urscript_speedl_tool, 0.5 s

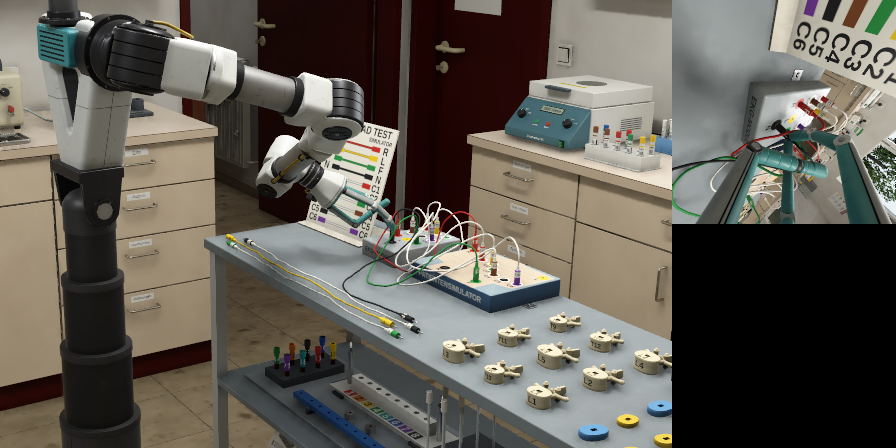R 126 694 2299, 79 60 10, 58 -79 18, 43, tips 0 53 154, 5 14 198, -8 13 199. Base. Camera 763, 0 28 96, 100 -2 0

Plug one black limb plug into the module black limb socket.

speedl(in_tool([0.000, -0.007, 0.000, 0.00, 0.00, 0.00]), a=5)
rq_move(210)
set_thumb([0.000, 0.000, 0.000])
set_index([0.003, 0.005, 0.002])
set_middle([-0.005, 0.006, 0.002])
set_base([0.000, 0.000, 0.000])
